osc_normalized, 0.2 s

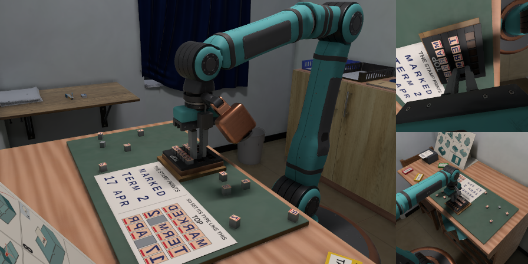R 472 -109 55, 0 0 -100, -91 41 0, 15. Camera 1077 360 404, -74 -57 -36, -61 79 0

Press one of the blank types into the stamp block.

[0.000, -0.003, -0.049, 0.000, 0.000, 0.000, 0.99]
